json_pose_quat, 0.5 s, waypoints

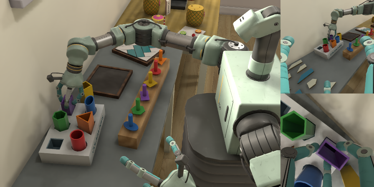R 686 -188 110, 27 20 -94, 8 -98 -19, 39, tips 0 -27 146, 27 15 146, -22 13 146. L 344 262 301, 63 -77 -14, -69 -63 35, 142, tips 0 82 147, 71 -41 147, -71 -41 147. Base. Camera 332 760 943, 4 -77 -64, -100 -4 -2
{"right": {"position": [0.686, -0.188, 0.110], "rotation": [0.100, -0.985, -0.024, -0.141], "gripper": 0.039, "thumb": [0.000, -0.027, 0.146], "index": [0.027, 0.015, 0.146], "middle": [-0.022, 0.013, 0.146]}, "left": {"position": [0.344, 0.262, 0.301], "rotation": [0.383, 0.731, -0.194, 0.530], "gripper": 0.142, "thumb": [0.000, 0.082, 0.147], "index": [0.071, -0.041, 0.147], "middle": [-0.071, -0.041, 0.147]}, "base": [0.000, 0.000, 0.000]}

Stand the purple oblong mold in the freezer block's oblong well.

{"right": {"position": [0.685, -0.191, 0.152], "rotation": [0.094, -0.984, -0.012, -0.150], "gripper": 0.075, "thumb": [0.000, -0.046, 0.147], "index": [0.040, 0.023, 0.146], "middle": [-0.040, 0.023, 0.147]}, "left": {"position": [0.343, 0.262, 0.301], "rotation": [0.383, 0.731, -0.194, 0.531]}}
